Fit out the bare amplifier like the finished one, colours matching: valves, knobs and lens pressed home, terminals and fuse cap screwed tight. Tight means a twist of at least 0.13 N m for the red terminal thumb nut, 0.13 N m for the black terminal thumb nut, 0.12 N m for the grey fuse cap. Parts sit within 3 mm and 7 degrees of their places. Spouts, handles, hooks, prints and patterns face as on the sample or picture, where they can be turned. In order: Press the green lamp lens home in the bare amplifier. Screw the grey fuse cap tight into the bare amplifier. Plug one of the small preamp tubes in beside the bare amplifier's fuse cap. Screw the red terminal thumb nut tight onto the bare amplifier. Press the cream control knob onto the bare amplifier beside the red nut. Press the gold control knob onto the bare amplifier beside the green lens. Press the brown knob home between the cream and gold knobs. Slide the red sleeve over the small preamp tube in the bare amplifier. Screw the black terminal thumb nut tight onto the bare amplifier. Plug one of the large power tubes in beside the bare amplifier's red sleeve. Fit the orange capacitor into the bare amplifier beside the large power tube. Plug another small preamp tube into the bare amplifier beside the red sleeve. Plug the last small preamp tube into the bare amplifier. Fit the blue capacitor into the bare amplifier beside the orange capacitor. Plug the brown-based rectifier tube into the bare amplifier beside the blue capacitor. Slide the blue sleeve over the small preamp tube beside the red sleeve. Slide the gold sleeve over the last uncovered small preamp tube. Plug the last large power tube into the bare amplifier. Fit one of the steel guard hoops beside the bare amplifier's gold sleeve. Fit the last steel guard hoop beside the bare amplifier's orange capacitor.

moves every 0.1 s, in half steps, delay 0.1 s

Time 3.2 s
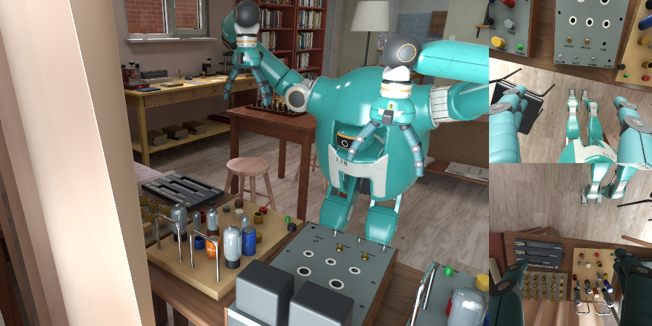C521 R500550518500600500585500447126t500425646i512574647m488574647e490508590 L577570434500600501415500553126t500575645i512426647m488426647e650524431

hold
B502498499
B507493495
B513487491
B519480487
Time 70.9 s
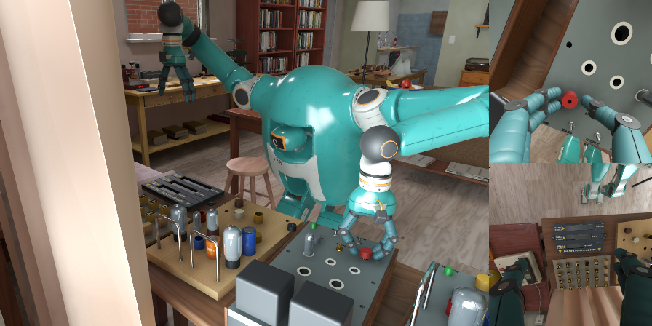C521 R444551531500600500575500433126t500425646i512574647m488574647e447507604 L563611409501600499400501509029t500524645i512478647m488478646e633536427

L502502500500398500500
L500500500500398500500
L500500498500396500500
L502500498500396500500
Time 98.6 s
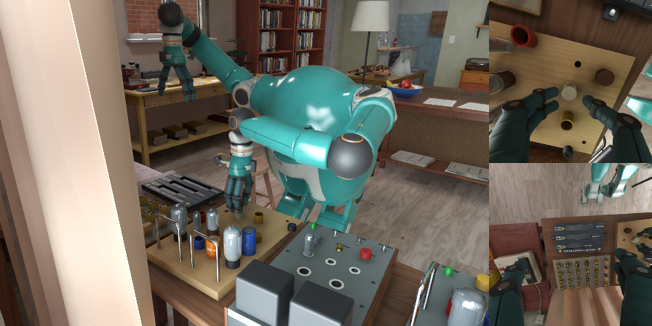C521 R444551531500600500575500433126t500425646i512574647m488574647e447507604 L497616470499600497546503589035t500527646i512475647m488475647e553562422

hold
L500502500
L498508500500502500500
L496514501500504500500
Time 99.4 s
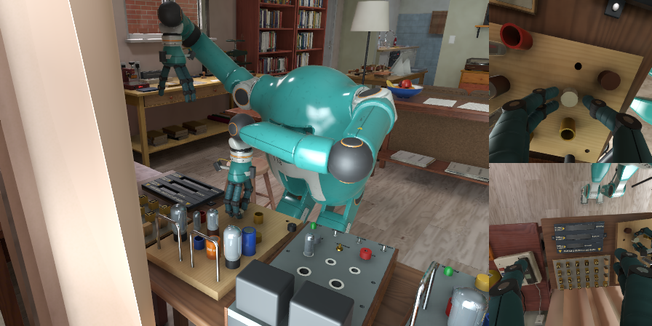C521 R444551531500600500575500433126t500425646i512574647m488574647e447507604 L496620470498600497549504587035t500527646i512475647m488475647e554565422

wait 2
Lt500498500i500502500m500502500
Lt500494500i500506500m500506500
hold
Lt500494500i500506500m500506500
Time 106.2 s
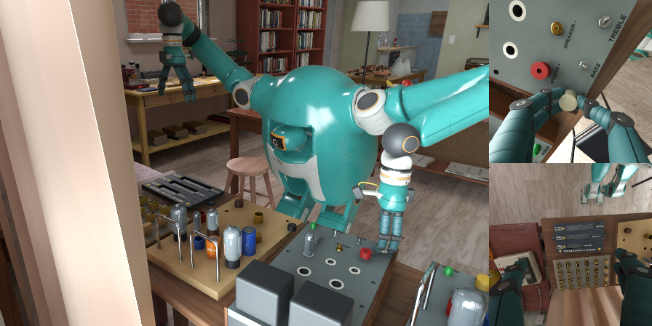C521 R444551531500600500575500433126t500425646i512574647m488574647e447507604 L577612417498600494524506597018t500517645i512483646m488482646e644524440

Lt500503500i500497500m500497500
L500500500t500507500i500493500m500493500
L498492500t500509501i500491500m500492500
L496478501500498500500t500510501i500493500
L483460506500490500500t500504501i500497500m500497500
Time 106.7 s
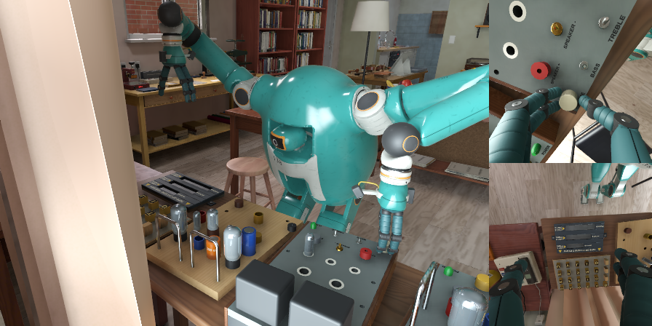C521 R444551531500600500575500433126t500425646i512574647m488574647e447507604 L576611417498600494524506597031t500524645i512476646m488476646e644524441

L466448511500484500500t500501500
L441458519502476500500t500499500m500501500
L422474525502470500500
L412494527500466500500
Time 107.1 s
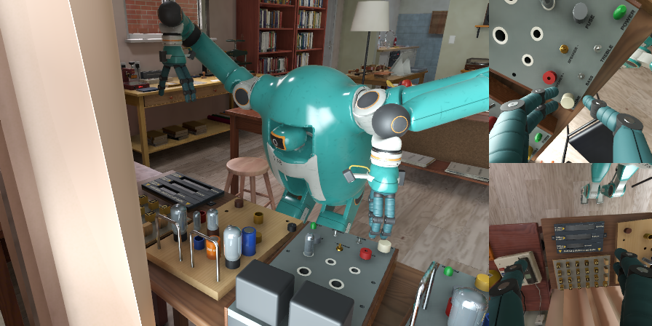C521 R444551531500600500575500433126t500425646i512574647m488574647e447507604 L569602420499600494513506599036t500527645i512474646m488474646e641527436

L410506528500464500500
L410512530502466500500e404568435
L410516530502466502500
L410518530500464502500
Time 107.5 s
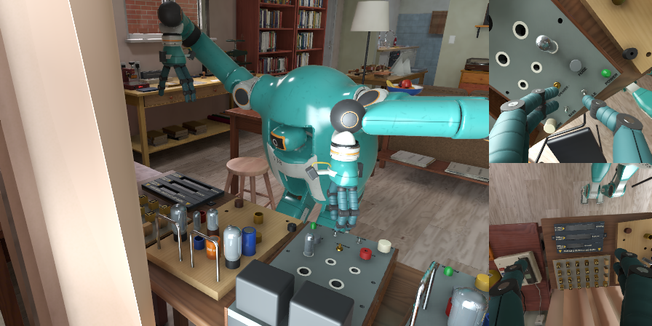C521 R444551531500600500575500433126t500425646i512574647m488574647e447507604 L550602426501600495488505599035t500527645i512474646m488475646e623543420

L412518529500466500500
L412516529500466500500
L410516530500466502500
L410518530500466502500
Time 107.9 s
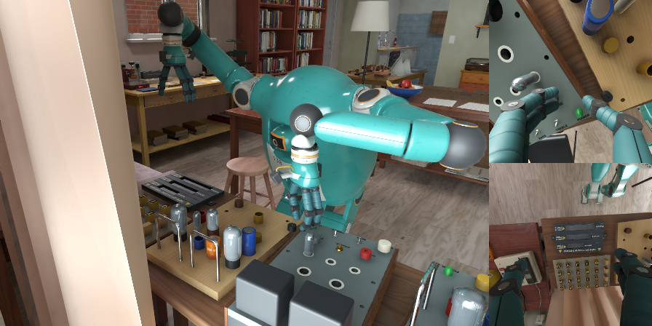C521 R444551531500600500575500433126t500425646i512574647m488574647e447507604 L530606432503600496462505593035t500527645i512474646m488475646e600554413

L414520529500466500500
L425526524500470500500
L439532519500476502500
L464530512500484502500
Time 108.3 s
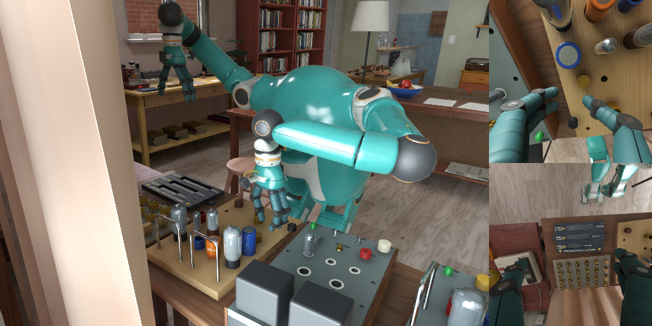C521 R444551531500600500575500433126t500425646i512574647m488574647e447507604 L512611439504600497441505580035t500527645i512474646m488475646e579561414

L485526505
L496514501500498502500
L500504500
hold
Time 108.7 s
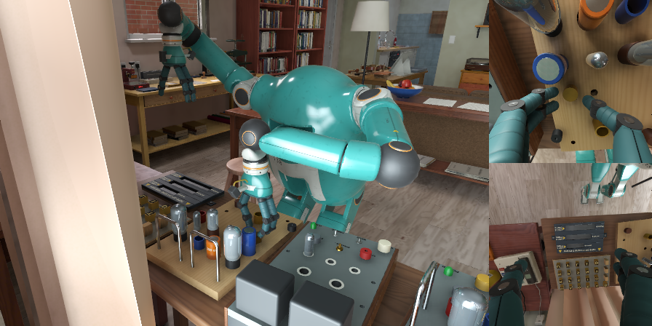C521 R444551531500600500575500433126t500425646i512574647m488574647e447507604 L507616440503600498435504576035t500527645i512474646m488475646e574564415

hold
L500506500
L500514500
L500520500
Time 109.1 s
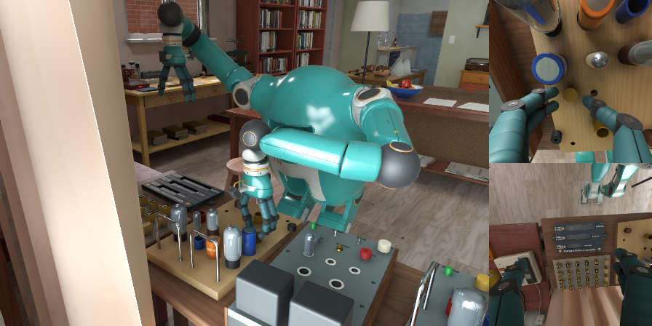C521 R444551531500600500575500433126t500425646i512574647m488574647e447507604 L507617440503600498435504576035t500527645i512474646m488475646e575565415

L500522500
L500518500
L500512500
hold
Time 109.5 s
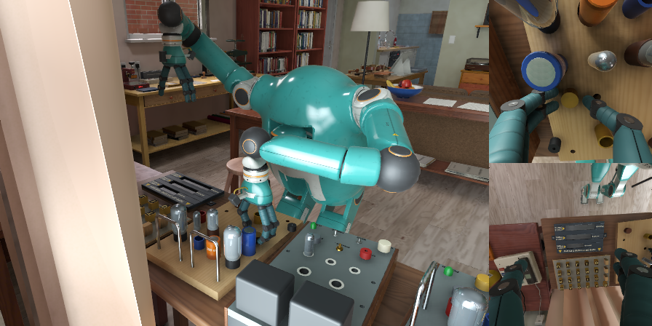C521 R444551531500600500575500433126t500425646i512574647m488574647e447507604 L507621440503600498435504576035t500527645i512474646m488475646e575567415

hold
hold
Lt500495500i500505500m500505500
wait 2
Lt500495500i500505500m500505500
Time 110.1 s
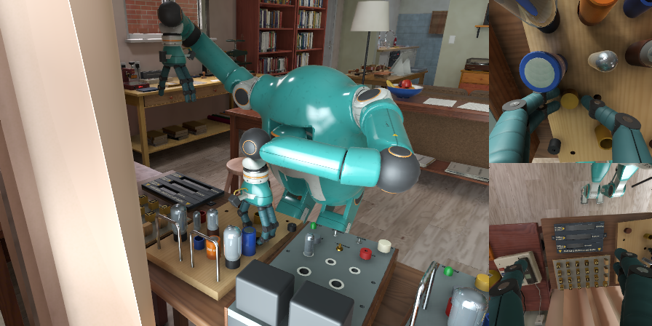C521 R444551531500600500575500433126t500425646i512574647m488574647e447507604 L507621440503600498435504576029t500523645i512477646m488478646e575567415

Lt500496500i500505500m500505500
Lt500496500
Lt500501500i500505500m500505500
Lt500494498i500504499m500504499
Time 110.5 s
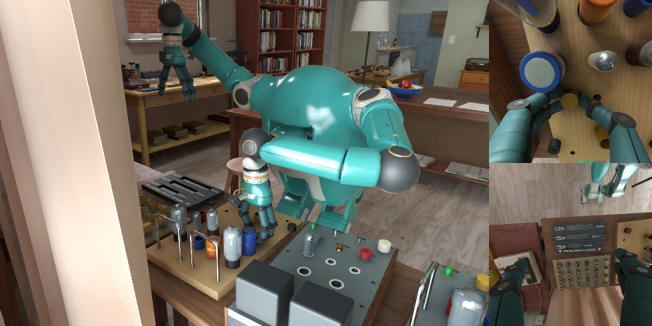C521 R444551531500600500575500433126t500425646i512574647m488574647e447507604 L507621440503600498435504576020t500520646i512482647m488483647e575567415

Lt500481492i500514495m500513495
Lt500469484i500521490m500521490
L500494500t500468482i500525488m500524488
L500484502t500469482i500526487m500525487
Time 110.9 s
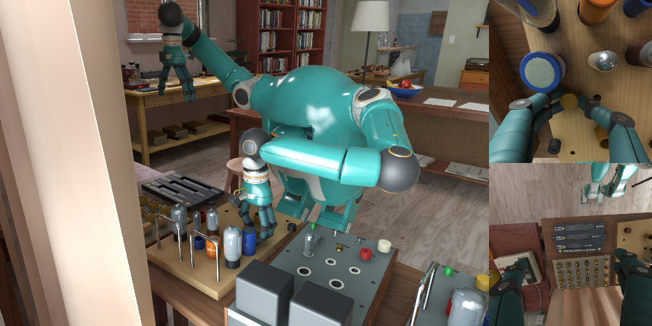C521 R444551531500600500575500433126t500425646i512574647m488574647e447507604 L507621440503600498435504576014t500516644i512484646m488485646e575567415

L512470499500498500500t500470483i500526488m500525488
L530456496500496500500
L553452491500494500500
L577460486500492498500
